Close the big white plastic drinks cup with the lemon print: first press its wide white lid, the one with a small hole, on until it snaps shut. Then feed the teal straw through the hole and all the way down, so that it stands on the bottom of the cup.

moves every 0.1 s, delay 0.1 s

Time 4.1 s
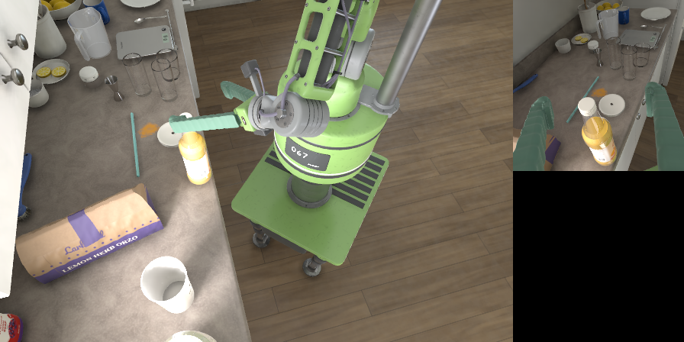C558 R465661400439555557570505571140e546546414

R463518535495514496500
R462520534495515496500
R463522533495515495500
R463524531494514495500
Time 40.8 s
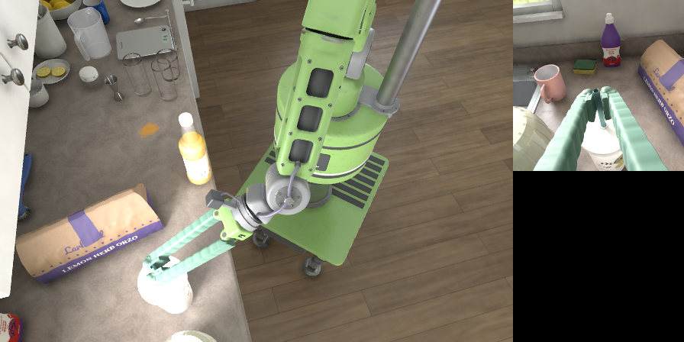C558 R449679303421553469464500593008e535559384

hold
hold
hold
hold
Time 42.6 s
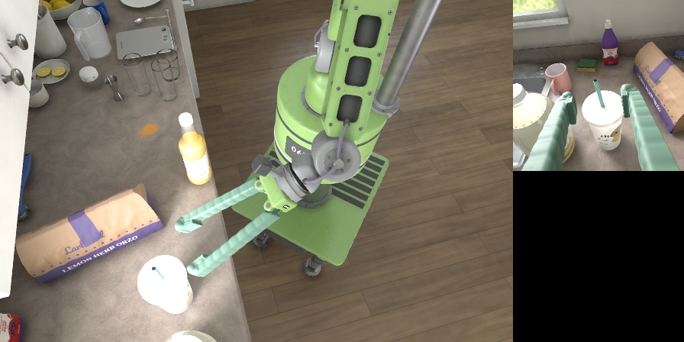C558 R469664311421553469463500593070e548550401

hold
hold
hold
hold
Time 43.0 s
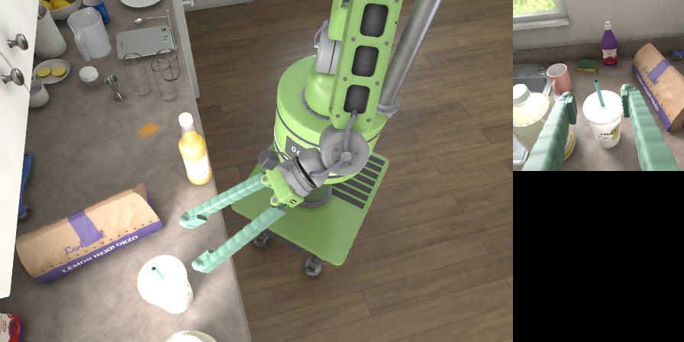C558 R471662312421553469464500593070e549549403

hold
R500500500
hold
hold
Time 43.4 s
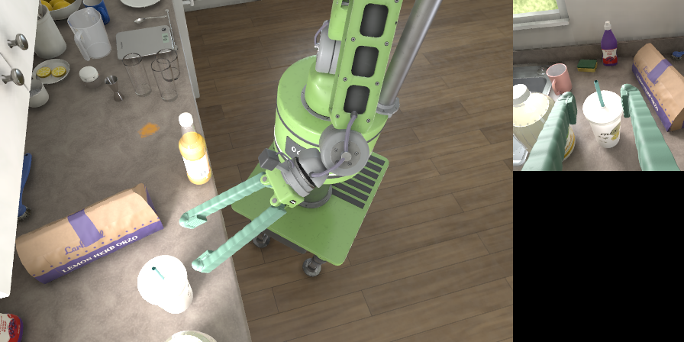C558 R471662312421553469464500593070e549549403

hold
hold
hold
hold
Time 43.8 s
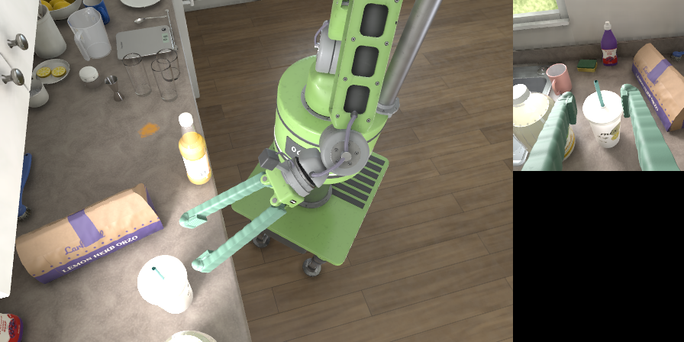C558 R471662312421553469464500593070e549549403

done
